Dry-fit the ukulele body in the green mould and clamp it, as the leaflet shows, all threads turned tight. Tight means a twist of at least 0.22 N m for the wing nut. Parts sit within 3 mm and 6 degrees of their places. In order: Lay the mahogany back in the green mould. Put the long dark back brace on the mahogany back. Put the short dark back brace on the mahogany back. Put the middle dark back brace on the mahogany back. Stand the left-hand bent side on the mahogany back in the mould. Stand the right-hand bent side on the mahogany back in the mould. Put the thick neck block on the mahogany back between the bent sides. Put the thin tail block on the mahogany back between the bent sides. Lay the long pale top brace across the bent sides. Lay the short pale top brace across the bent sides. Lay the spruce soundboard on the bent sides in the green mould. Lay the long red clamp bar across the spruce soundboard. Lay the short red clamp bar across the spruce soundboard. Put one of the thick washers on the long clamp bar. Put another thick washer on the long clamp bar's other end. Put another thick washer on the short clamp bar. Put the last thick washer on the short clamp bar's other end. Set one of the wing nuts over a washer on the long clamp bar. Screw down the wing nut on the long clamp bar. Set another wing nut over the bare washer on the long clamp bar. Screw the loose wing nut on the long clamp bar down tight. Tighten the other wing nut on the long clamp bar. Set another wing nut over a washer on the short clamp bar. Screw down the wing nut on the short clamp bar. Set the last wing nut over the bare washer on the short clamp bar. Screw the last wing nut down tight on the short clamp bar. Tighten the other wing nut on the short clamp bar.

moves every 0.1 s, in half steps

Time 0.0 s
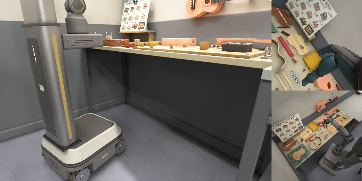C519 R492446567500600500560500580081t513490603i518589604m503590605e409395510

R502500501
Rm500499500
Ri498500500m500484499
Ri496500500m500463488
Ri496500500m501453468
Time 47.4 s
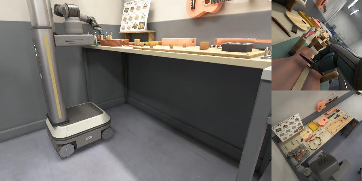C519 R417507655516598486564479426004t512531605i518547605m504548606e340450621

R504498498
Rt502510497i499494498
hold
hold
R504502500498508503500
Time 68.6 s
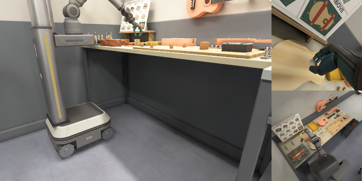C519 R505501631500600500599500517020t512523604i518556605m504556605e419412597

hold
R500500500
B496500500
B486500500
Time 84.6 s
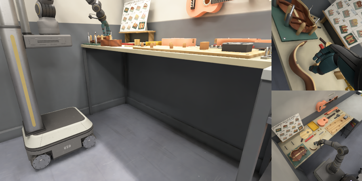C519 R440500588499600500543500590020t513523605i518555605m503556605e381406527

hold
R503502488500496500500
R502500497
hold
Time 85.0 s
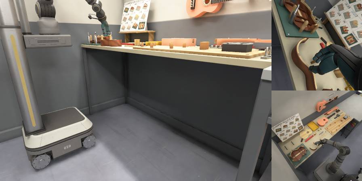C519 R441501584500600500539500592020t513523605i518555605m503556605e381407523

hold
R500512500
R500524500
R500538500
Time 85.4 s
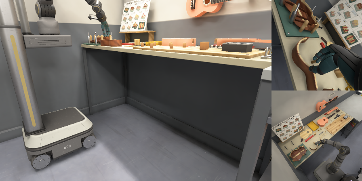C519 R441502584500600500539500592020t513523605i518555605m503556605e382408523

R500544500
R500542500
R500534500
hold
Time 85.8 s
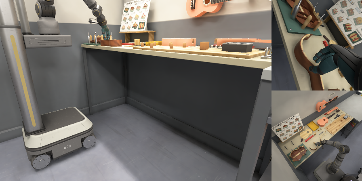C519 R441508584500600500539500592020t513523605i518555605m503556605e386411522

R502510501
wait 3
R500500500
hold
hold
R499500502
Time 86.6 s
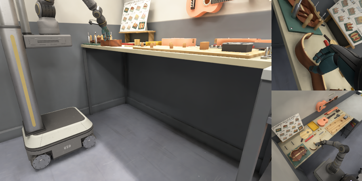C519 R441510584500600500539500592020t513523605i518555605m503556605e387412522

hold
hold
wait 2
Rt500507500i500496501m500495500
R501498498
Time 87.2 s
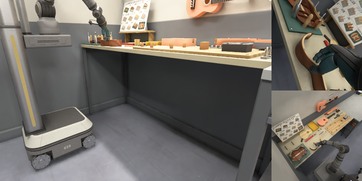C519 R440510584500600500539500592018t513524605i518554605m503555606e387412522

Rt500507500i500495500m500494500
Rt500506499i500492499m500494499
Rt500506500m500494500
Rm500495500
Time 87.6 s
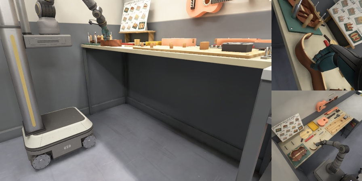C519 R440510584500600500539500592005t513531605i518548606m503548605e387412522

Rt500504498i499498499m500500499
Rt501508496i499496498m500499498
Rt501510496i499494498
hold
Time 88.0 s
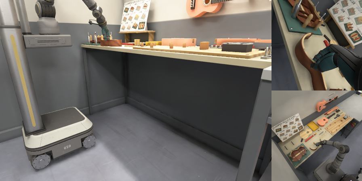C519 R440510584500600500539500592003t513532604i518547605m503548605e387412522

R502500501m500497499
hold
hold
R500498500
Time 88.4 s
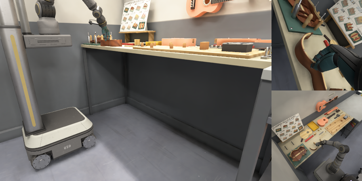C519 R441510584500600500539500592003t513532605i518547606m503548605e387412522

R500488500
R499474502
R496444510500502500500
R489418521501502503500
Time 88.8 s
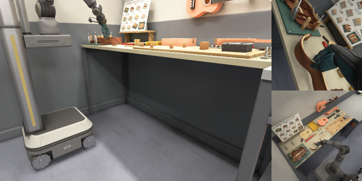C519 R440506584500600500539500592003t513532604i518547606m503548605e385410522

R475400541500502504500
R462396561500502507500
R449402579500500507500
R439412591500500507500
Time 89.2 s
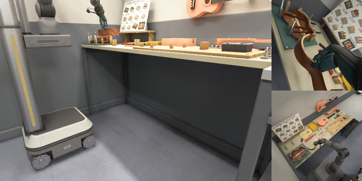C519 R434488594497600500540501592003t513532604i518547606m503548605e374401530

R427426599497500508500
R419440605496498507500
R412454605e406478602
R405464604495498504500e388490621
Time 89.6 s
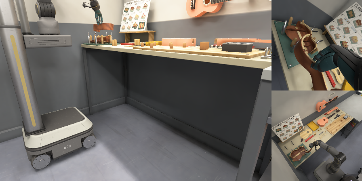C519 R421478611494600498539504592003t513532604i518547606m503548605e362396544

R399474602494498501500
R399478600
R409482583499500497500
R428486564
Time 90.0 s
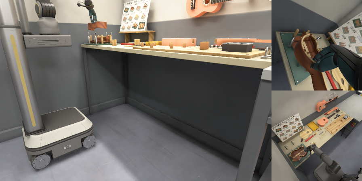C519 R405475627494600495539507592003t512532604i518547606m503548605e344397559

R455492538
R478496520500500500500
hold
hold
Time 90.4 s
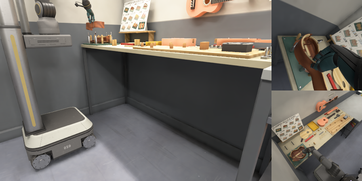C519 R401474630494600496539506592003t512532604i518547606m503548605e339398561

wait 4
R504498498
hold
hold
R503500499
R503500499
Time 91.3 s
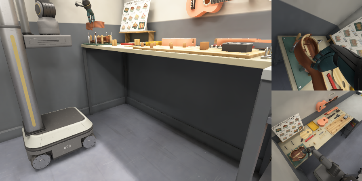C519 R401474630494600496539506592003t512532604i518547606m503548605e340398561

hold
hold
B501497500
B505487500
B510473500
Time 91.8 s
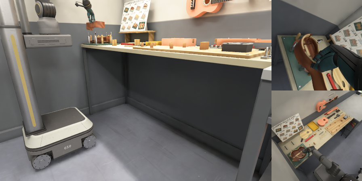C519 R402474629495600495539506592003t512532604i518547606m503548605e342398560

B514459501
Rt500508498 B517450501
B519445501
B519444501
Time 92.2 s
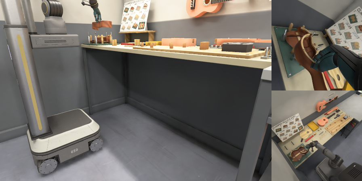C519 R421474617494600496539506592003t512532605i518547606m503548605e360398548

B518447501
B516454501
B513464500
B508477500
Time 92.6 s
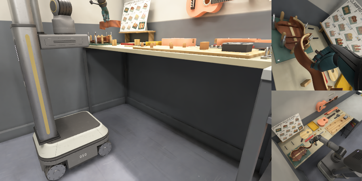C519 R439474606494600496539506592003t512532605i518547606m503548605e377398537

B503491500
hold
hold
hold
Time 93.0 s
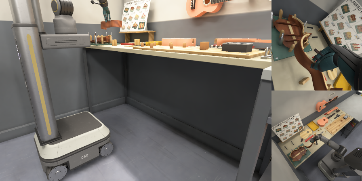C519 R440474605494600495539506592003t512532605i518547606m503548605e379398536

hold
R482502522
R459506548501502503500
R436510578
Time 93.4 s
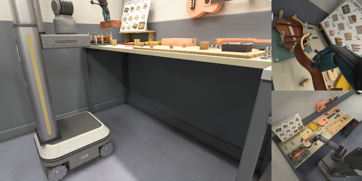C519 R439474607494600496539506592003t512532605i518547606m503548605e378398537

R421512594501504503500e458526549
R412514605501504503500e449536560
R408516608502504504500e445542562
R406520607501502506500
